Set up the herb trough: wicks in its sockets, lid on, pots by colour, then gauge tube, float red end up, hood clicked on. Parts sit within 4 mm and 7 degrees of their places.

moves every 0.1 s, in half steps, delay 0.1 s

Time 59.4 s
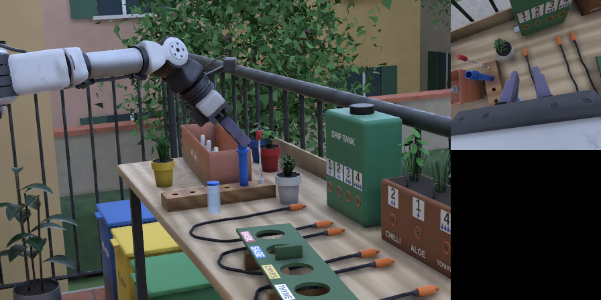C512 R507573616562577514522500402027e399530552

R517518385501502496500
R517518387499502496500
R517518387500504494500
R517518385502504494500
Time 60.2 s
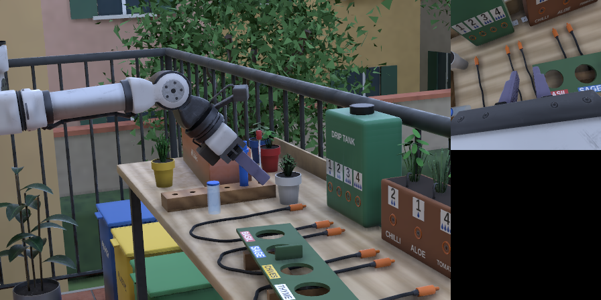C512 R513581570568573513519500402027e384544547

R514506405501502496500
R514504405499502496500
R514502405
R514502405501502498500
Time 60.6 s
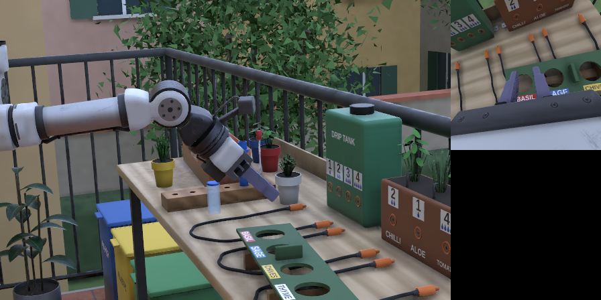C512 R516582550569571513518500402027e385549547

R514500406501502496500
R513500408
R509498426
R506500462
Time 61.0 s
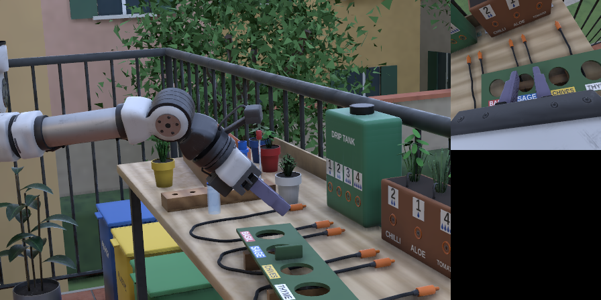C512 R518582531571569513517500402027e390552548

hold
hold
hold
R504528501
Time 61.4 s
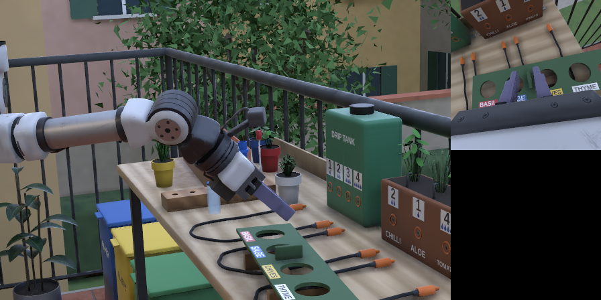C512 R519582526571569512517500401027e393552549

R508554500
R510568503
R508558500
R506550502
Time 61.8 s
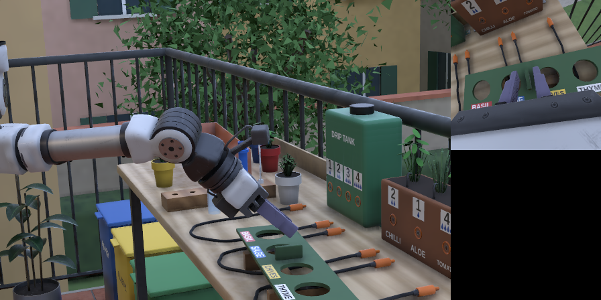C512 R520590526571569512517500401027e394556550

R504540501
R502524501
hold
R500500500501500498500
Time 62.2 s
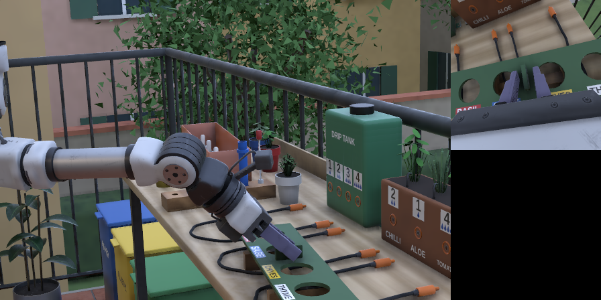C512 R521598526571569512517500401027e395561550

R500500500501500498479
hold
hold
hold
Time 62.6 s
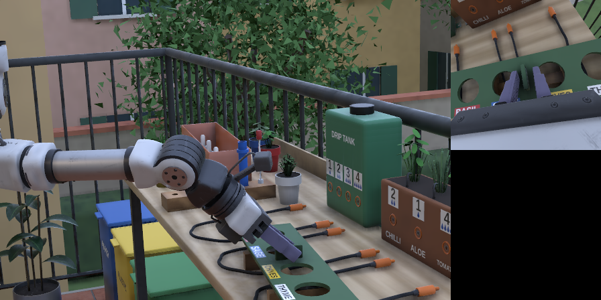C512 R521598526572569512517500401027e394561550

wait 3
R500500500500500500497
hold
hold
R499474504
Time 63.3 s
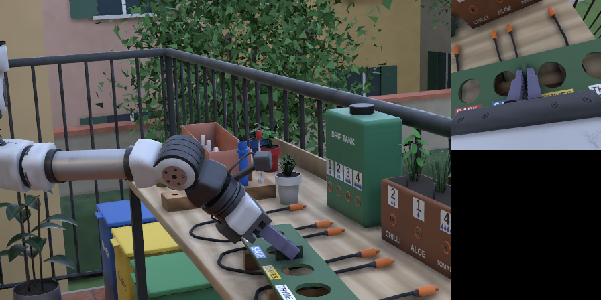C512 R521598526572569512517500401008e394561550

R499448512
R494434540500500500500
R487440573
R484448595
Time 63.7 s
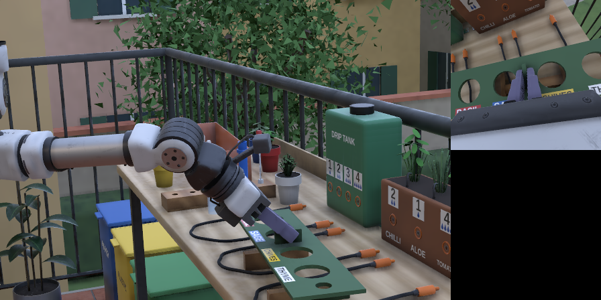C512 R521590529572569512517500401008e393557549

R482450601
R482454601
R482458603
R483464605
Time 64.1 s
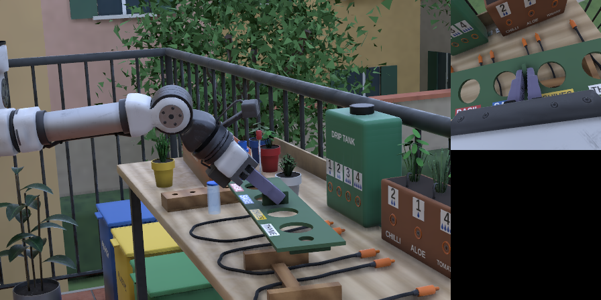C512 R517581549572569512517500401008e385549547

R482468609
R482470611500498500500
R481470613
R481472613
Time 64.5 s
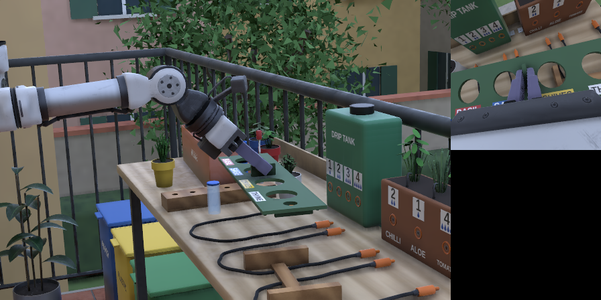C512 R514574571571569512517500401008e383541547

R481474613
R482476611
R482476609
R482476609500498500500
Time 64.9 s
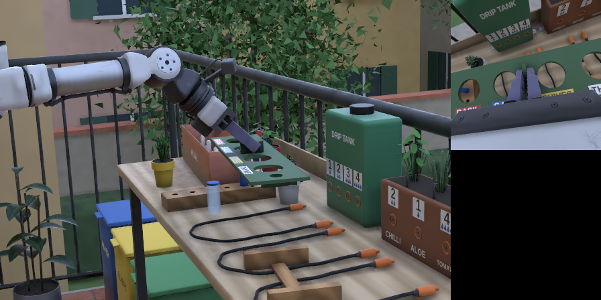C512 R510569593572569512517500401008e386534548

R482476611
R482476611
R482478611
R482478609500498500500
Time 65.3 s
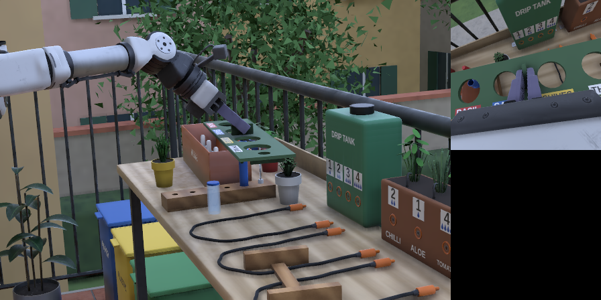C512 R507565616571569513518500402008e395528551

R482478611
R482476609e566462540
R482476611500498500500e568458547
R482476609
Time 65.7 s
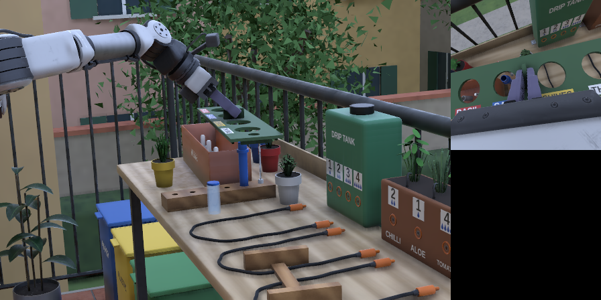C512 R503560638571569513518500402008e408522557

R482478611
R482478609
R482478611e583496571
R482480609500498500500e581504577
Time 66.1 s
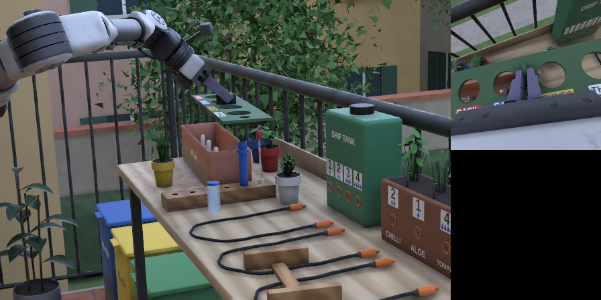C512 R500556660571569514519500402008e422515569

R482488609
R485500608
R483516607e573520591
R483534605e573536593
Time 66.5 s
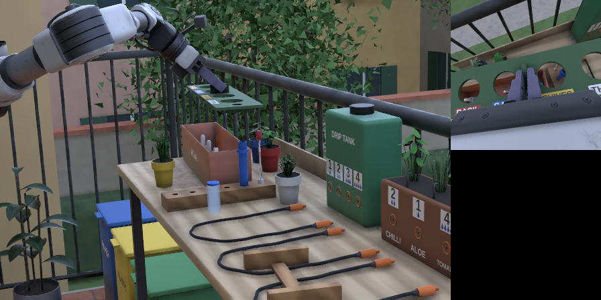C512 R496553682571569514519500402008e437514585

R482548603
R483556597
R482560593500498500500
R485560583
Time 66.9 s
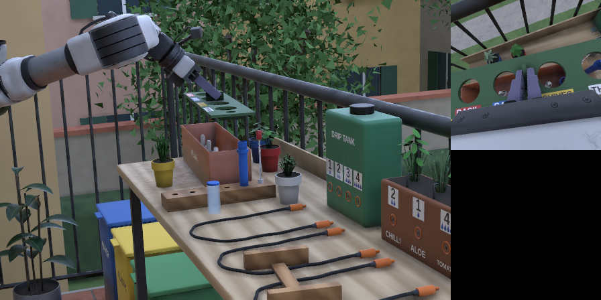C512 R493562703571569514520500402008e450520604

R488558569
R490552545
R494546523
R498528508
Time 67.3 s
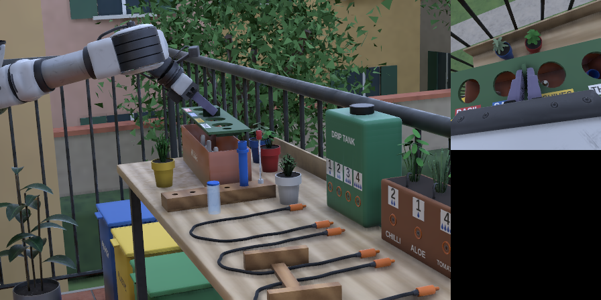C512 R491574717571569515520500402008e456525619

hold
hold
hold
hold
R500508500
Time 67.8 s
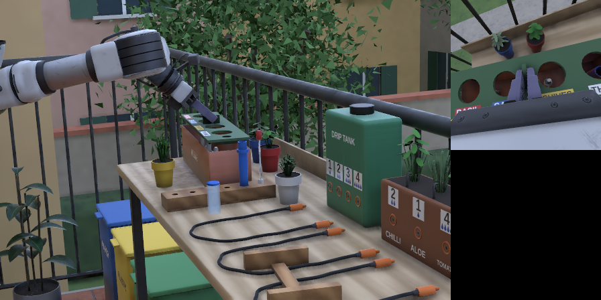C512 R491577718571569515520500402008e457527620

R500518500
R500522500
R501518498
R501516498
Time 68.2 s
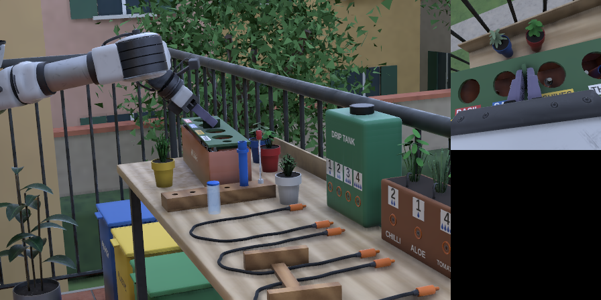C512 R491581718571569515520500402008e457529620

R498514499
R500510500
hold
hold
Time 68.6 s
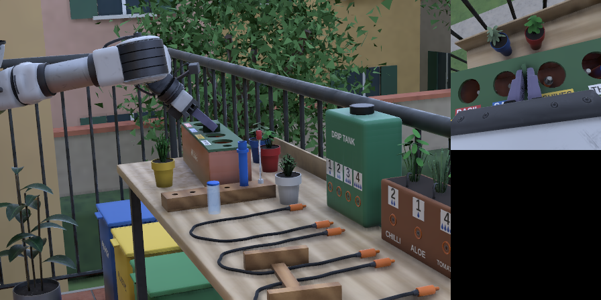C512 R491583718571568515520500402008e457530620

R500500500499500502514
hold
hold
hold
hold
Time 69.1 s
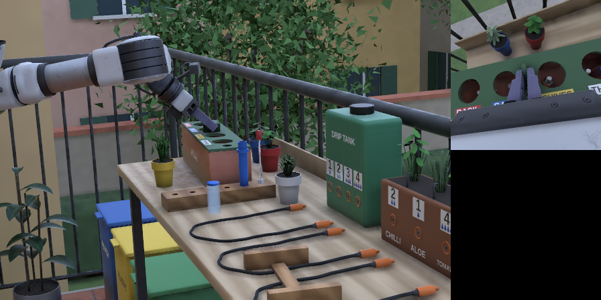C512 R491583718571569515520500402015e457530620

hold
R498496499
R490474497
R487444495500500500511
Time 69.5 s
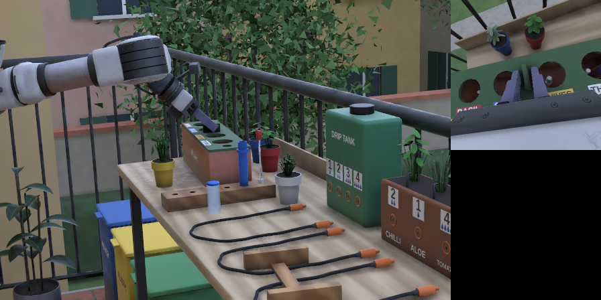C512 R490583718571569515520500402022e457530620

R504418493499500504500
R532416490497498512525
R561452489495496519500
R576500487494496523527
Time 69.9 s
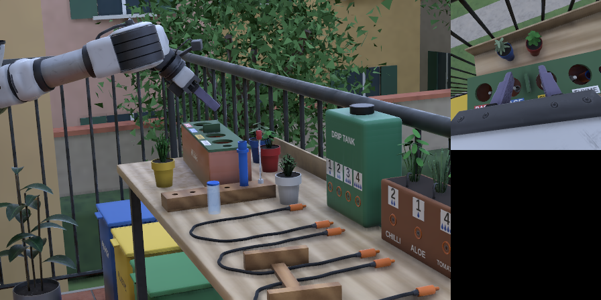C512 R493567717567573514521500402054e455524618

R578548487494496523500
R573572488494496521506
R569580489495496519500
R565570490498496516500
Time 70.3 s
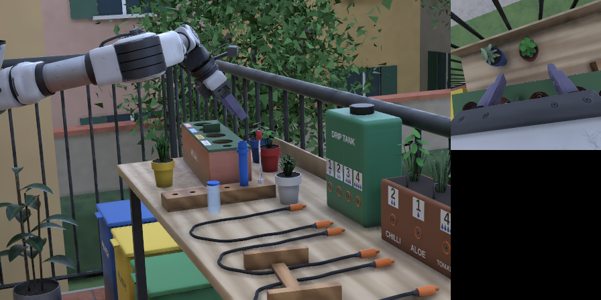C512 R508577714554583513524500403078e456529618

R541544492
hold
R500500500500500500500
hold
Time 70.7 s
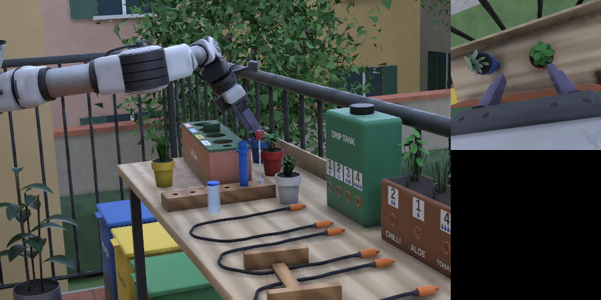C512 R515584713549586513525500403078e458535619

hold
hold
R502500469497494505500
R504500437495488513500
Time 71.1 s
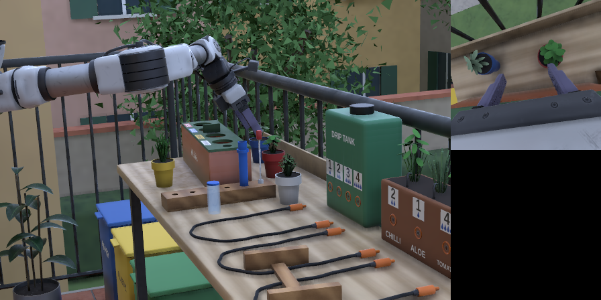C512 R515584712549586513525500403078e458534619

R507500419496488515500
R505500431496488514500
R505502458
hold
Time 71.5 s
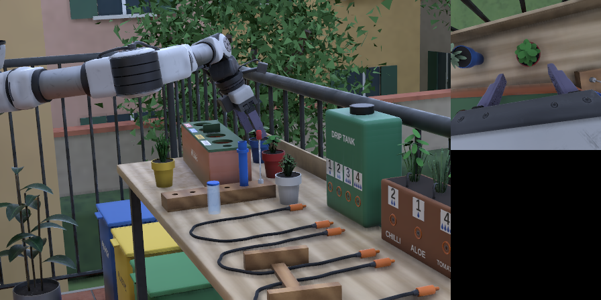C512 R516584698539591514533500406078e455535609

hold
hold
hold
R521522507
R540544512
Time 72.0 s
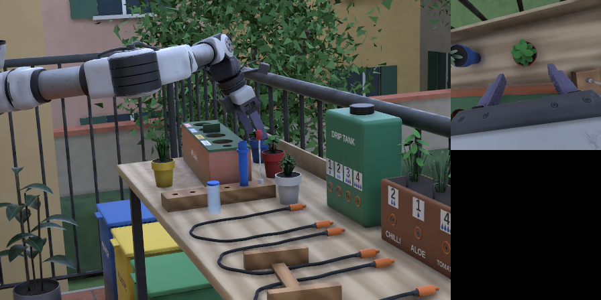C512 R517585697539591514534500406078e455535608

R547558516499500502500
R542552513
R530546510
R519542507
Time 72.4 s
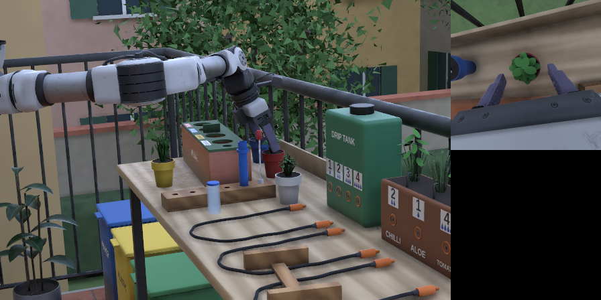C512 R525594700538591513534500406078e457540614

R509528504
hold
hold
R498498499500500500476
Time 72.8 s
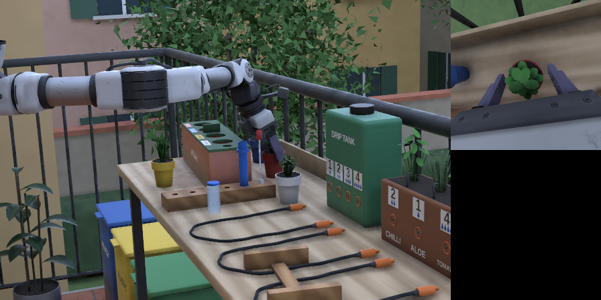C512 R528600701538591513534500406078e458544616

hold
hold
hold
hold
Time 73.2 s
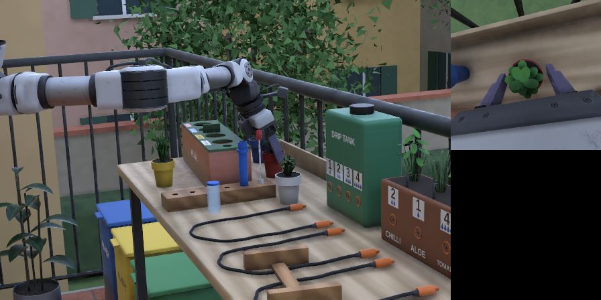C512 R527600701538591513534500406065e457543616

hold
R500496500500500500496
R502476501
R502456501
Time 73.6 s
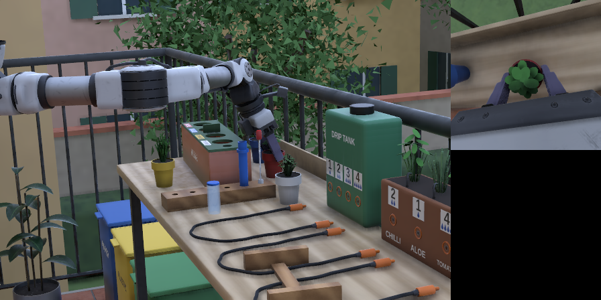C512 R527599701538591513534500406056e457543616

R500462500
R498482499
hold
hold
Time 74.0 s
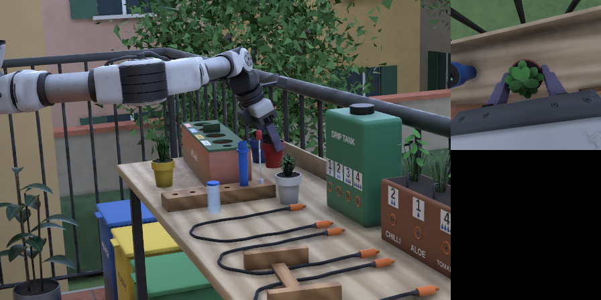C512 R527593701538591513534500406056e457540616

R500500500
R491482510500498500500
R474448528500494500500
R459420545501492498500
R452412550500490500500
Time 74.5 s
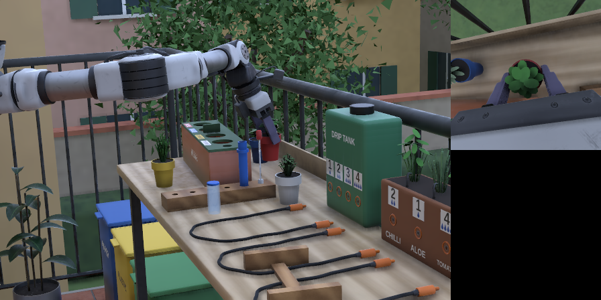C512 R524587704538591514536500407056e457538617

R451418553500490500500
R446428558500488500500
R439442567500484500500
R433456574500482500500
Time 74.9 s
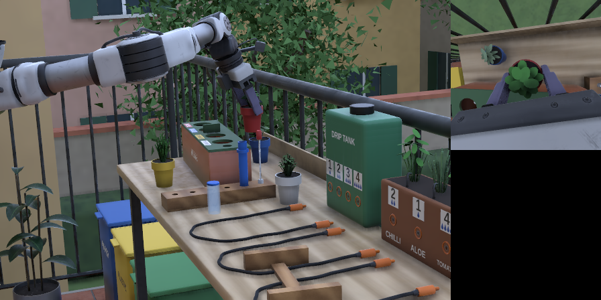C512 R514571716537591517543500410056e457529622

R428470578500480500500
R425482582500480500500
R423490581500480500500
R423500581502482501500
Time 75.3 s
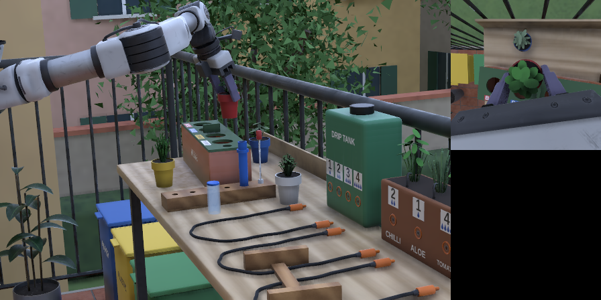C512 R499566732535591522555499416056e457525630

R429512577502486501500
R434526570499488502500
R449538553500492500500
R472548528500496500500
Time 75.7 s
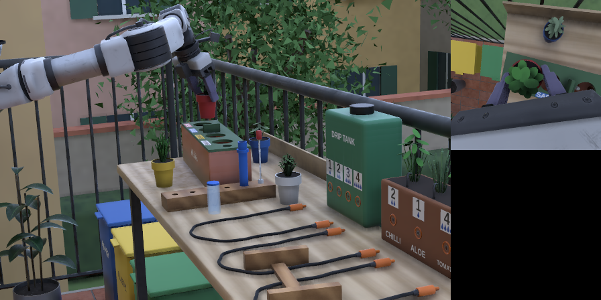C512 R485569747532591525563500422056e457525641

R492554508
R500556500
R500550500
R500538500
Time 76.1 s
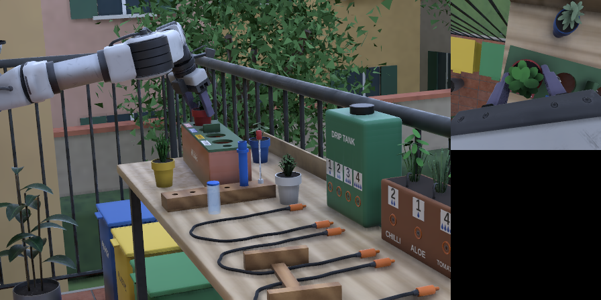C512 R483580749532591526564500423056e458530644

R501524498
hold
hold
hold
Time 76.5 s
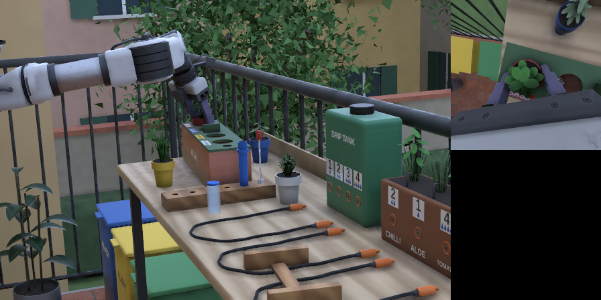C512 R483584749532591526564500423056e459533643

hold
R500500500500500500510
hold
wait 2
R499496498
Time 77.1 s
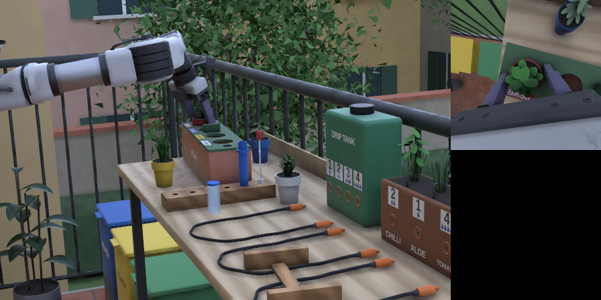C512 R483584749532591526564500423066e459533643

R488480489
R478460482
R474440479
R480432482
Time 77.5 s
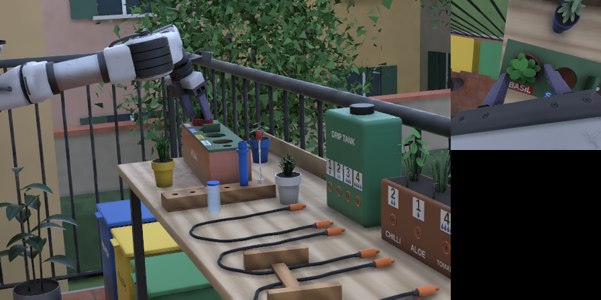C512 R480579746532591526564500423066e458530641

R495424488500496500500
R508424494502492499503
R526440494507484498500
R540464490509476496505
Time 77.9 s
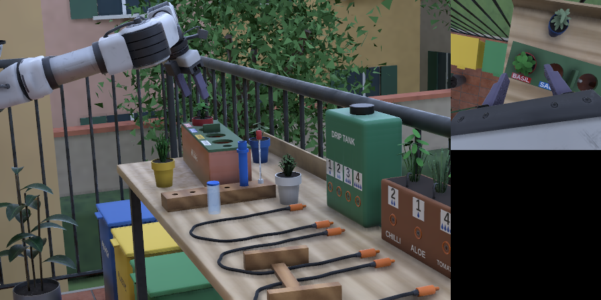C512 R479564744531591528566500425066e457523638

R551486486512468495500
R553496487512464495500
R555504487512464495500
R555508485512464495504
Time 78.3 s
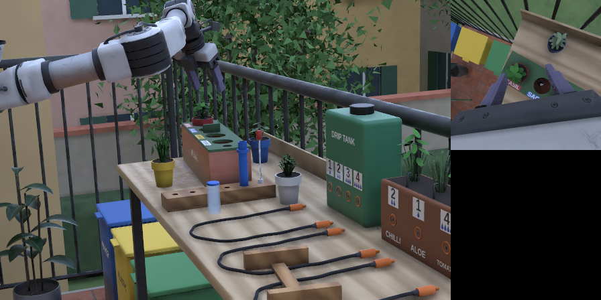C512 R489561742526587541581503442071e458527631

R553512485512464495500
R552514484512466495500
R552522484512466495500
R552530484512468495503
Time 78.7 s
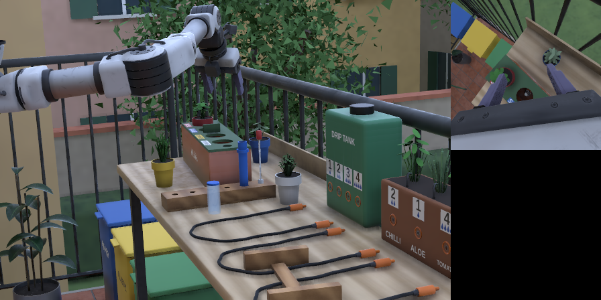C512 R500563739518583553593503463075e459536626

R552540484512468495500
R552546484510470494500
R550552484509474496500
R545556485509476496500
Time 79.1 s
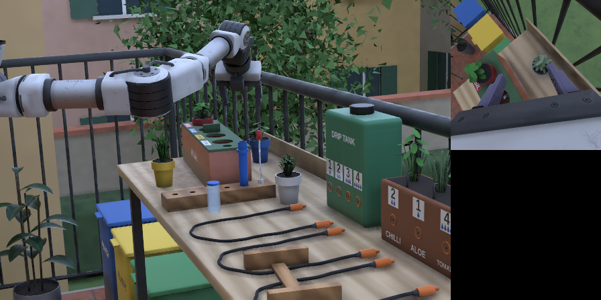C512 R511571735508578562599502485078e459547624

R543562486507478496500
R538562487505482495500
R525542492504490499500
hold
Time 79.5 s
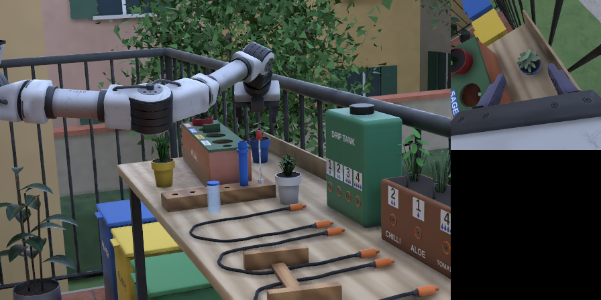C512 R519583732501575566600500499078e459555627

hold
hold
hold
R503522521
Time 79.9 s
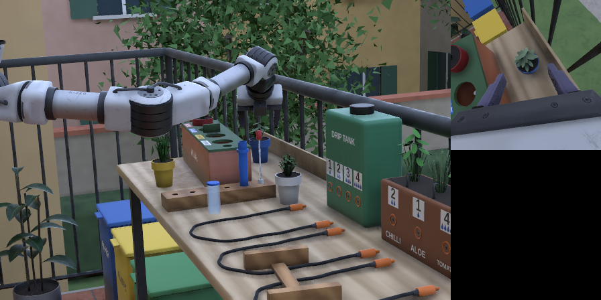C512 R519584732500575567600500499078e459557628

R503544544
R502558554498498499500
R503552546
R502546532
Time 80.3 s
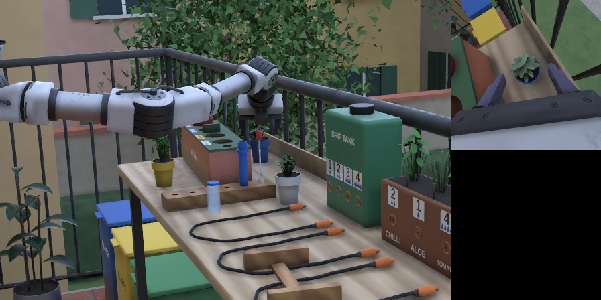C512 R520592740500575566600500500078e459559634

R501542519
R502526509
R499510504
hold
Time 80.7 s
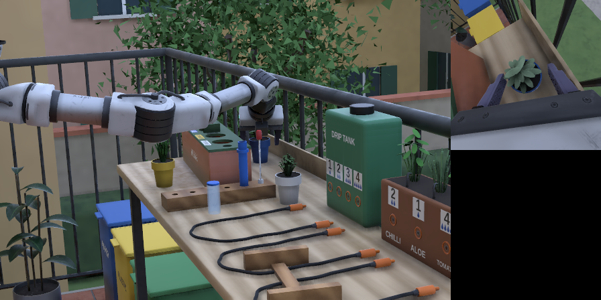C512 R521599744500575566600500500078e458562640

R498500499500500500476
hold
R500500500
hold
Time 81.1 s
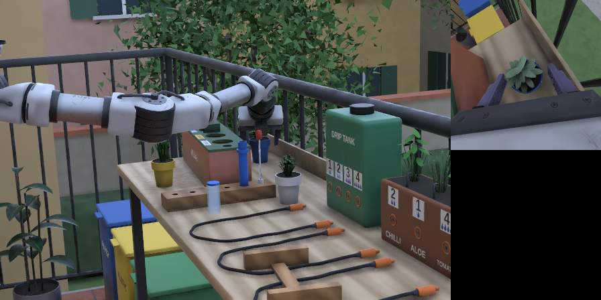C512 R520599744500575566600500500070e458562639

hold
R500500500500500500496
R500496500
R500476500
R500456500
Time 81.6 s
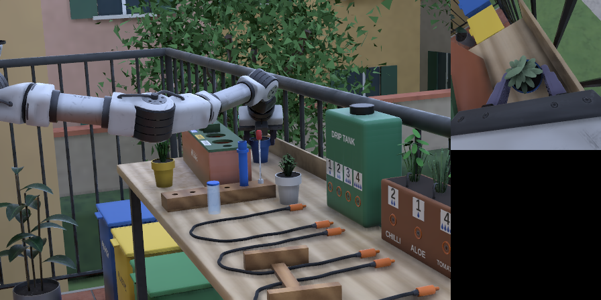C512 R520599744500575566600500500056e458562639

R500460500
hold
hold
hold
